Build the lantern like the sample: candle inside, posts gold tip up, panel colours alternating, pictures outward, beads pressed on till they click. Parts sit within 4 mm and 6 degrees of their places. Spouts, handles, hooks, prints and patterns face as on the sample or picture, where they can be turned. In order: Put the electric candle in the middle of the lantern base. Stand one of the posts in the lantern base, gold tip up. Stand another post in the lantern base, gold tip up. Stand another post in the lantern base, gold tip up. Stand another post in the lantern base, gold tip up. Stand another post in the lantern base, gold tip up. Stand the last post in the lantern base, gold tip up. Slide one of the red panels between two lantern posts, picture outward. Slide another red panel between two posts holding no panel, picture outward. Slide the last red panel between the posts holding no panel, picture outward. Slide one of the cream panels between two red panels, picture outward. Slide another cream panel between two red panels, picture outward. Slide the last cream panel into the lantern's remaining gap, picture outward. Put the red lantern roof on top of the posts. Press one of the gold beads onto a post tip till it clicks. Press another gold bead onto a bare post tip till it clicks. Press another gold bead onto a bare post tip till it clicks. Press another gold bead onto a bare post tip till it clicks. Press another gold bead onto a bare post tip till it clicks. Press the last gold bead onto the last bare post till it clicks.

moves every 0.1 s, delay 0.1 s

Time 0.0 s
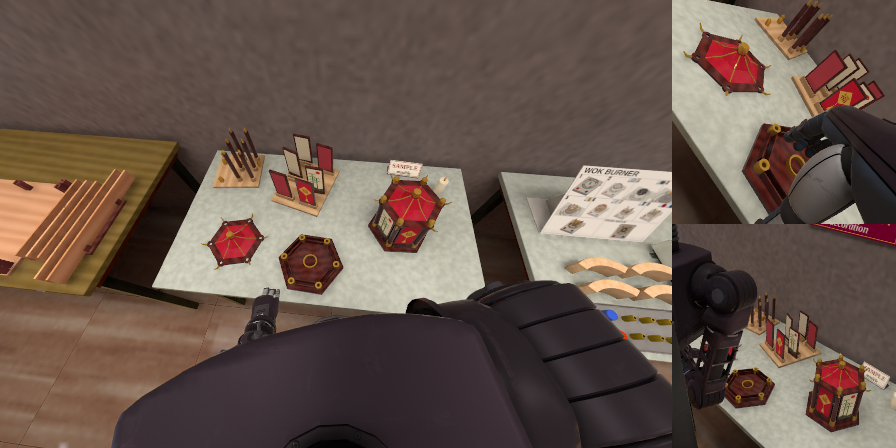C562 R458663269500600500480500598081t513490603i518589604m503590605r489590602l476588586e530621231

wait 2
Ri501500500r500491501l500498501
Rm501500500r500464495l502480506
Ri502500500m502500500r502447472l505455497
Rr502458456l506449473
Rl503469461
Rr501497483l501491472
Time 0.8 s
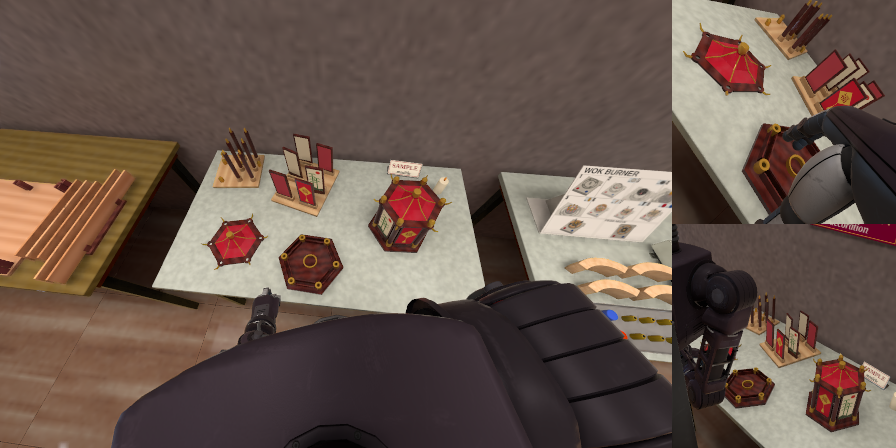C562 R459663269500600500480500598081t513490603i520589604m505590605r491536576l481541582e530621231

Rl500501487
Rr500501496l501501495
B502496500
B506487501
Rr500500499 B511475501
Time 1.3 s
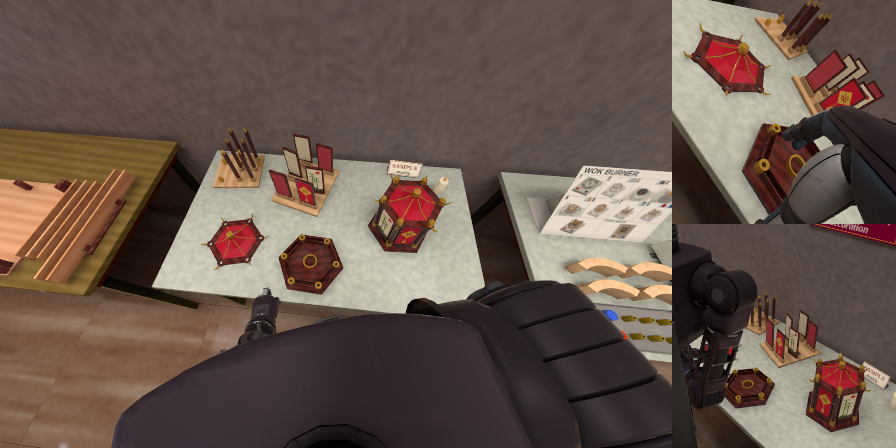C562 R459663269500600500480500598081t513489603i520589604m505590605r492534556l482533551e531621232

B516464502
R505500504 B521454502
B524448502
B525444502
B525444503
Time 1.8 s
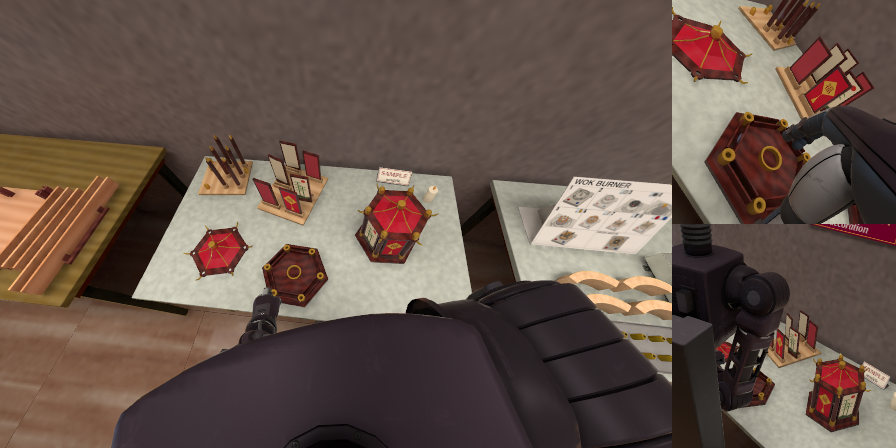C562 R459663270500600500480500598081t513489603i520589604m505590605r492534556l482533550e531621232

B524447503
B521453502
B517462502
B513472501
B507484501
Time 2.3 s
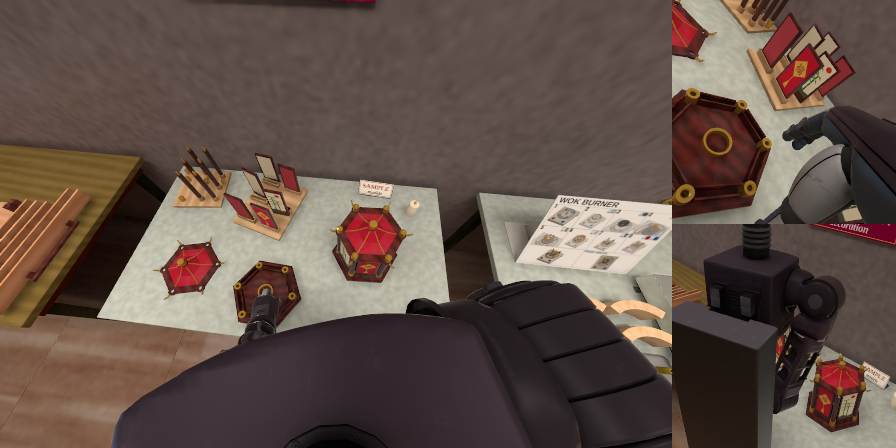C562 R458663269500600500480500598081t513489603i520589604m505590605r492534556l482533550e529621230

hold
hold
R498500498
hold
hold
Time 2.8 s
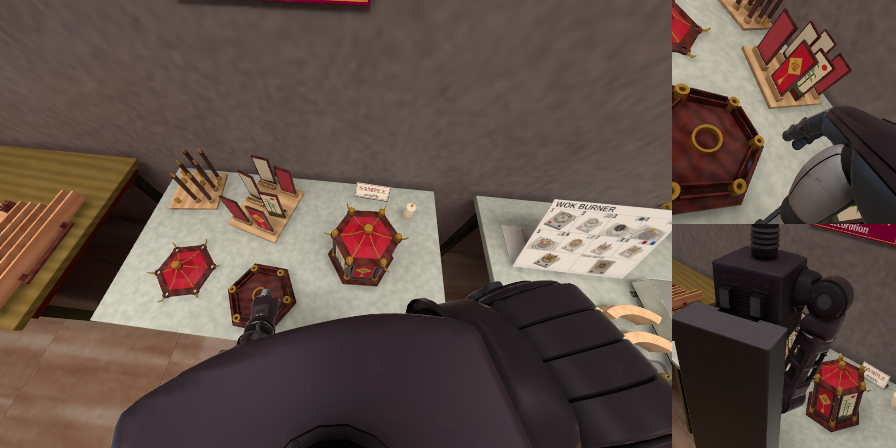C562 R459663269500600500480500598081t513489603i520589604m505590605r492534556l482533550e531621232

hold
hold
hold
R501496505t500504501i500495501m500495500
R505492512t500505501i500492501e502500500
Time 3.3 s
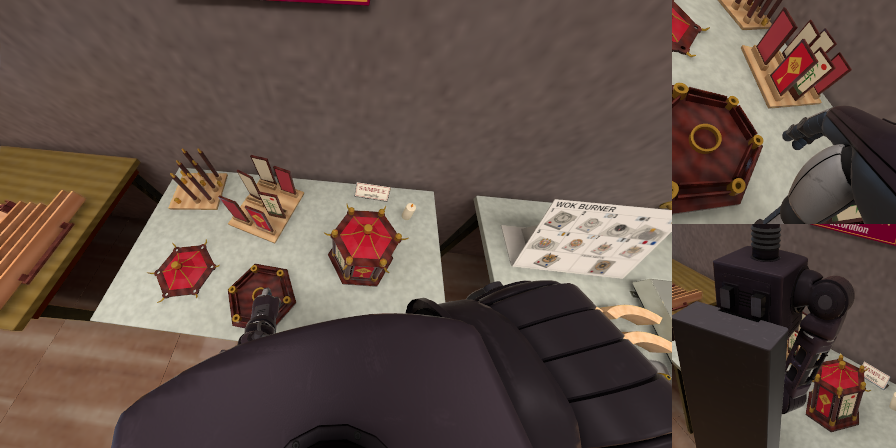C562 R459663269500600500480500598081t513489603i520589604m505590605r492534556l482533550e530621231

R510490523m500495500e504501503
R515490533t500506500i500496500m500495500e507503509
R519490543m500495500e509505518
R522491550t500512501i500495500m500495500r500500499l500500499e510505523
R524492553t500502500i500499500m500499500r500500499l500499500
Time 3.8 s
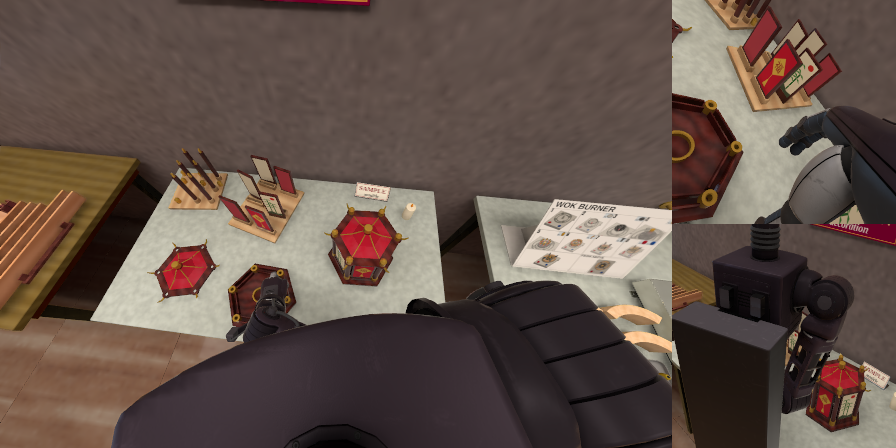C562 R465658282500600500480500598070t513498604i520580605m505581605r492534556l482533550e533622235

R524492553t500499500i500501500r500499500
R524492553r500500501
R523492552
R524492553
R524492552500501500500
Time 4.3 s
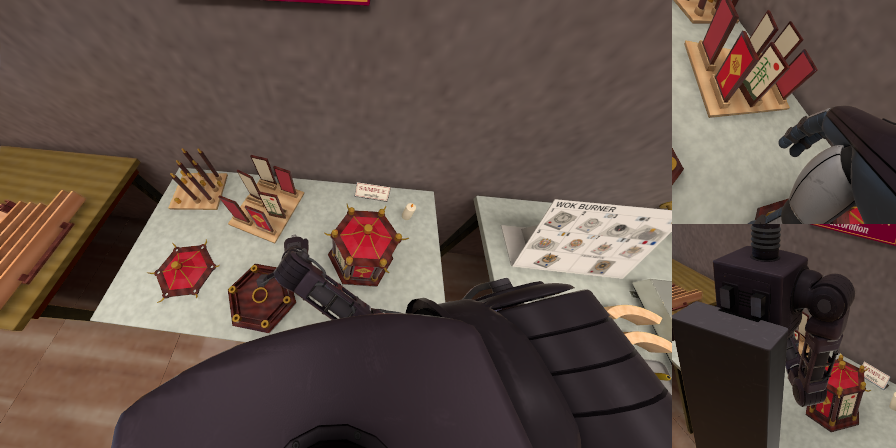C562 R477654309500600500480500598067t513500605i520579605m505580605r492533556l482532550e538623250

R526492551
R527492549e515494535
R530492547
R534491545e526489535
R538491543e532486534
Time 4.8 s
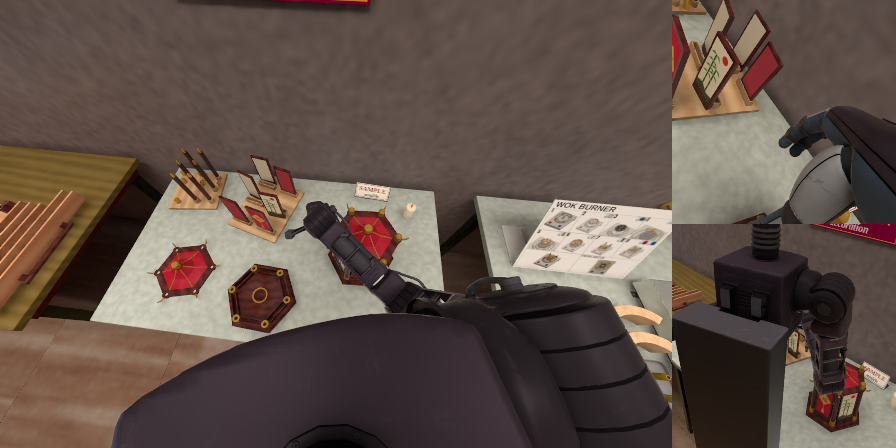C562 R491650334500600499480500598068t513500605i520579605m505580605r492534556l482532550e545621267

R541491539e532485528
R544491535e530487520
R547491531e529487515
R549491527e531486511
R550492523
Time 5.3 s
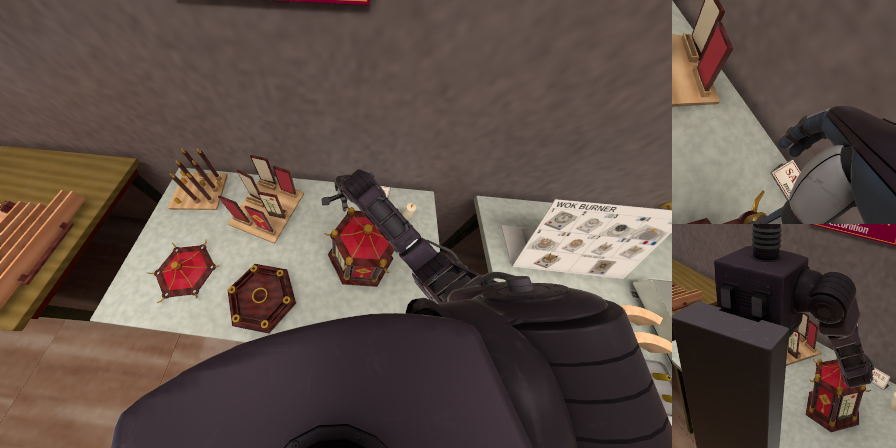C562 R514645354500600500481500598068t513500605i520579605m505580605r492534556l482532550e561614280

R553492520
R554492517
R555491515
R554491513
R554492513500501500500
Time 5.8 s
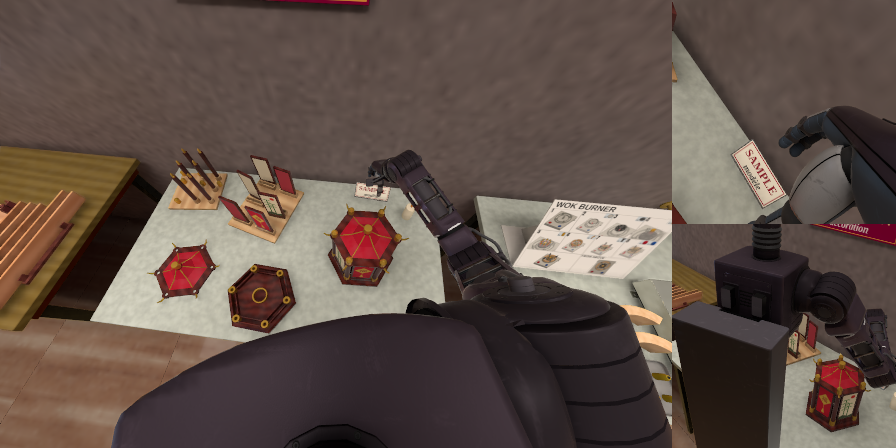C562 R541641364499600500481500598068t513500605i520579605m505580605r492534556l482532550e577606282

R555492513
R555492514
R554492514
R550494512
R546496511
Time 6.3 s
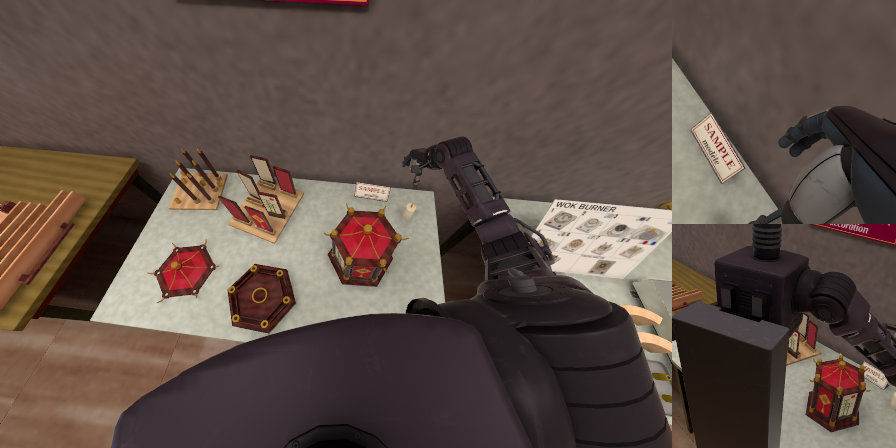C562 R569638371499600500481500598068t513500605i520579605m505580605r492534556l482532550e589597284

R537499509
R527501507
R517504504
R510505502
R504504500
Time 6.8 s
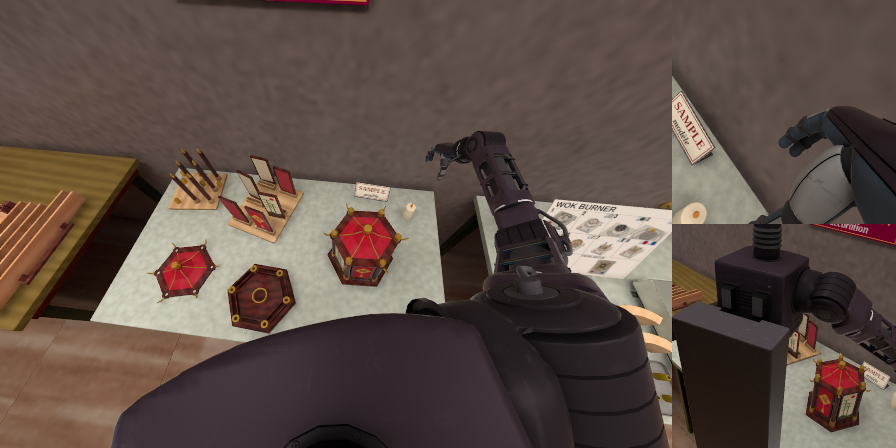C562 R587638376499600500481500598068t513500605i520579605m505580605r492534556l482532550e591591287

R501503499
hold
hold
hold
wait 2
R498499498
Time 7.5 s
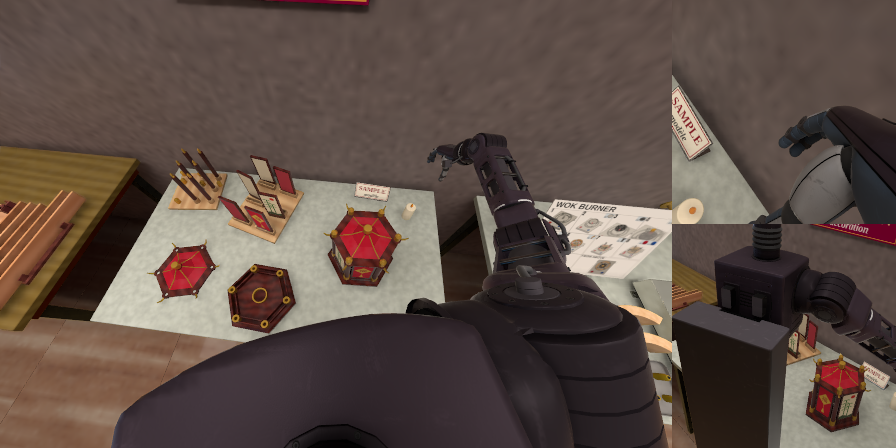C562 R589639376499600500481500598068t513500605i520579605m505580605r492534556l482532550e591591287

R497499498
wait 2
R499499499
hold
R499500499
R499504499e500505500
R499510499e500511500
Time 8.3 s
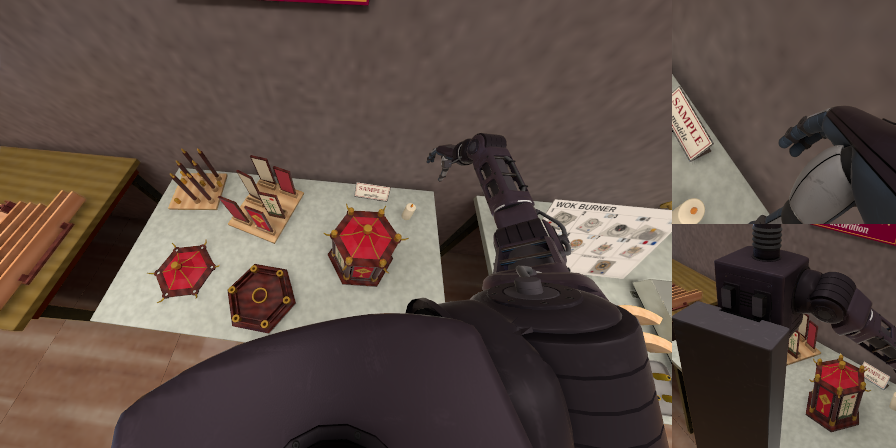C562 R588639376499600500481500598068t513500605i520579605m505580605r492534556l482532550e591592287

R499516499e500517500
R499521500e500520500
R499526500e499524501
R499527499e499525500
R499525499e499524500
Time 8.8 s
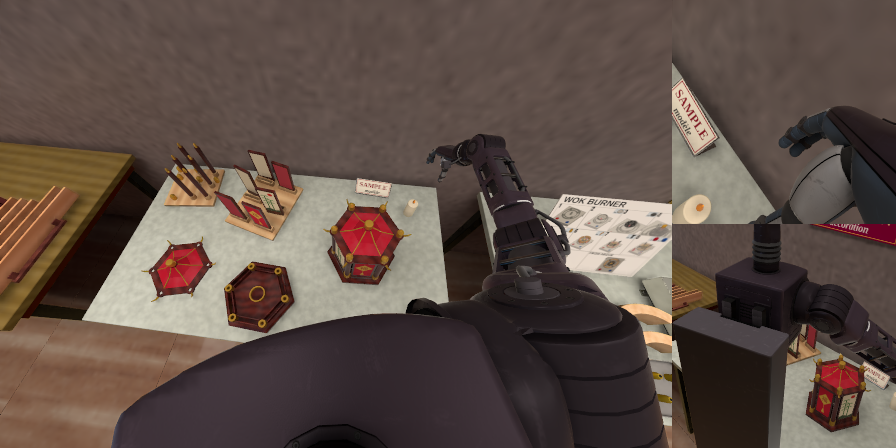C562 R588640376499600500481500598068t513500605i520579605m505580605r492534556l482532550e591592287

R499523499e500523500
R499521499e500523500
R499521499e500523500
R499522499e500523500
R499523499e500523500
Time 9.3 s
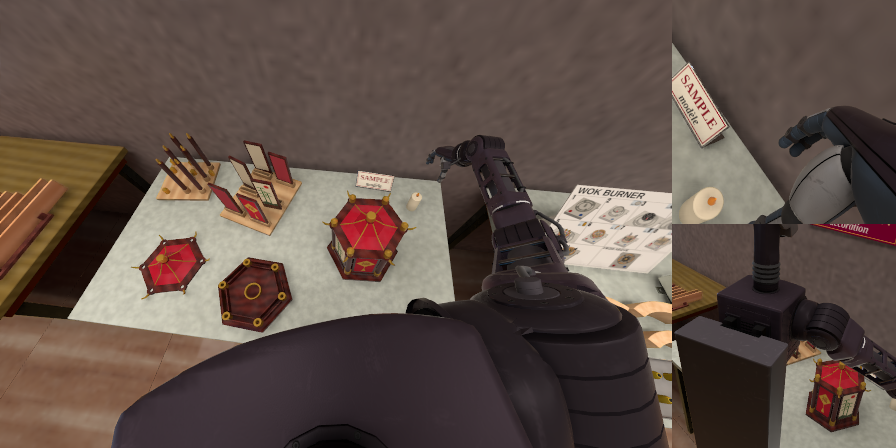C562 R588641376499600500481500598068t513500605i520579605m505580605r492534556l482532550e590592287

R499522499e500522500
R499522499e500522500
R499521499e500522500
R499520499e500522500
R499520500e500521500
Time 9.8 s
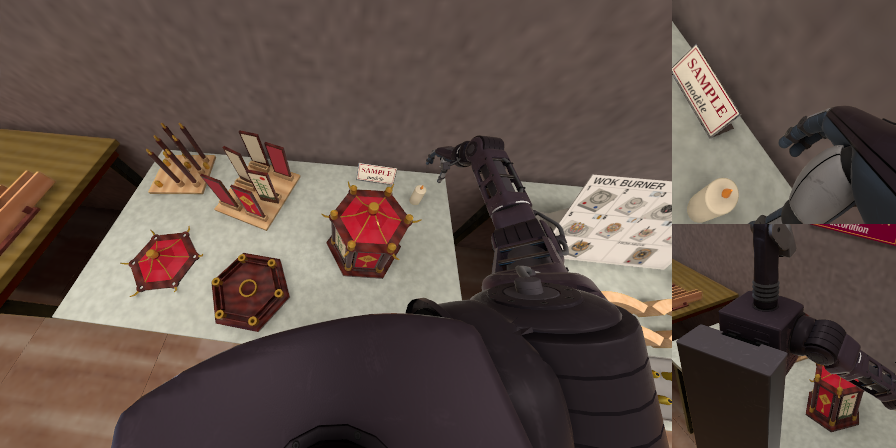C562 R588641376499600500481500598068t513500605i520579605m505580605r492534556l482532550e590592287

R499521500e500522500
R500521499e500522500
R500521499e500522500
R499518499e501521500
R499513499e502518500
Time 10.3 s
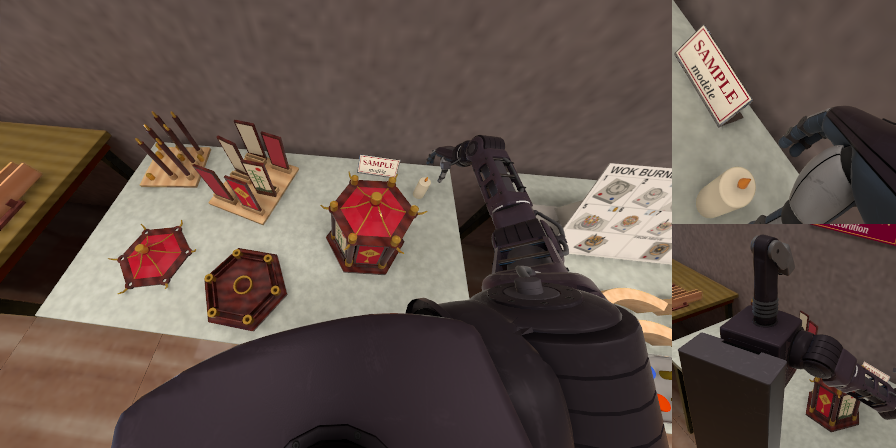C562 R588641376499600500481500598068t513500605i520579605m505580605r492534556l482532550e590592287

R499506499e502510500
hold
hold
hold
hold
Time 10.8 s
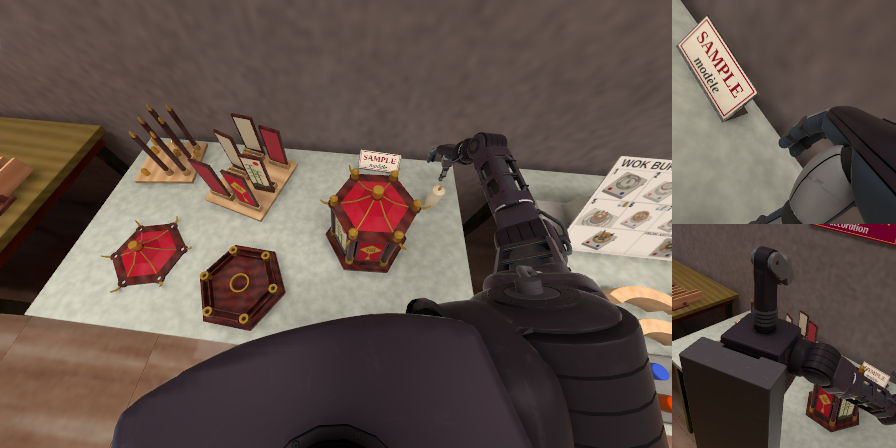C562 R588639376499600500481500598068t513500605i520579605m505580605r492534556l482532550e591591287

hold
R501498494
R503496487
R506493478
R508492472
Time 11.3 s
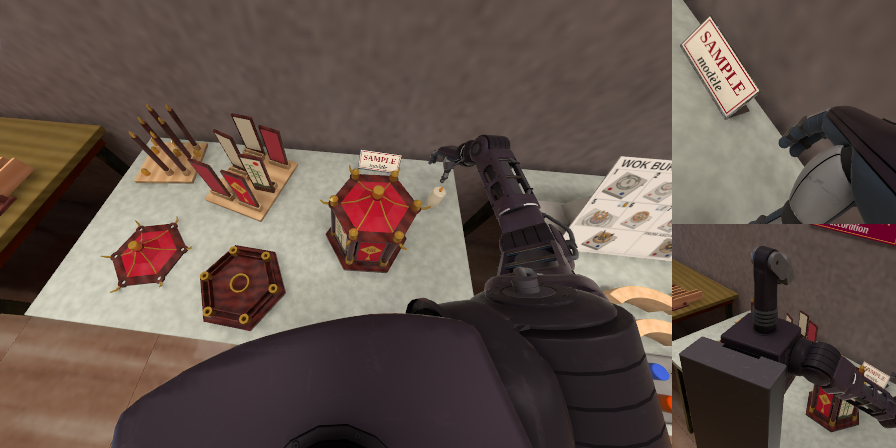C562 R589638373499600500481500598068t513500605i520579605m505580605r492534556l482532550e593591285

R507495473
R506499477
R503504484500500500500
R502507491
R500507496
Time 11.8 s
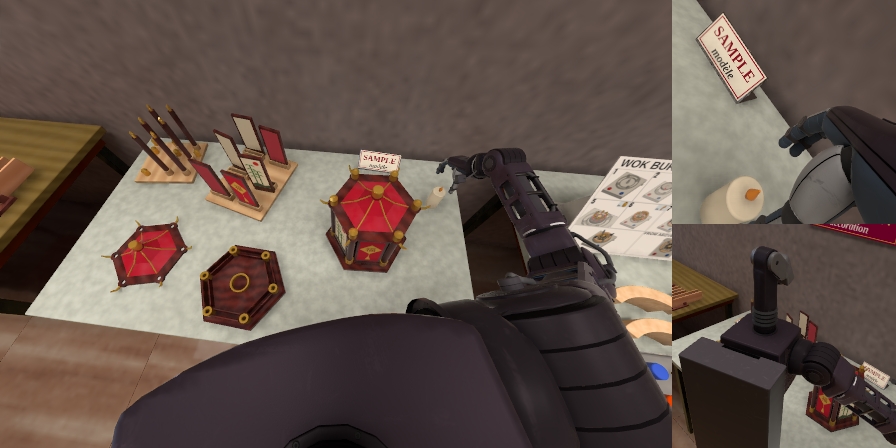C562 R593638362500600500481500598068t513500605i520579605m505580605r492534556l482532550e601590273

R499504499
R499502499
hold
hold
hold
R499505500t500505500i500495500m500495500
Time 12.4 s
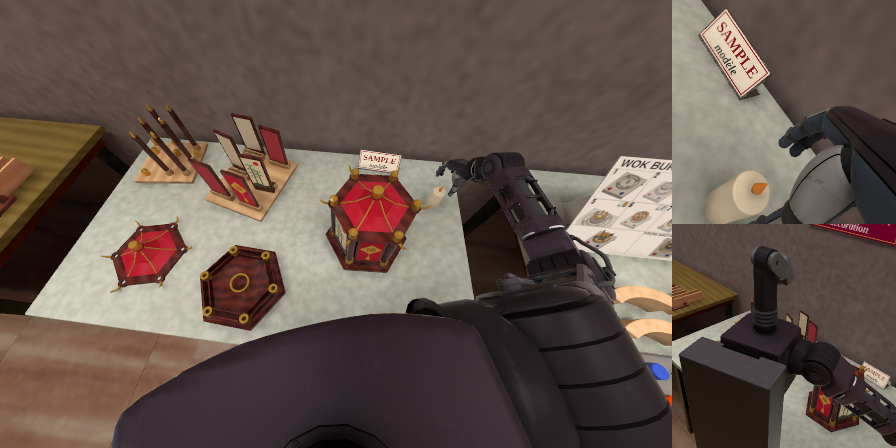C562 R593639361500600500481500598068t513500605i520579605m505580605r492534556l482532550e601591272

R499511500
R499519500t500505500i500496500m500495500
R499525500t500505500i500495500m500495500
R499525499t500504500m500495500
R499521499t500504500i500495500m500495500
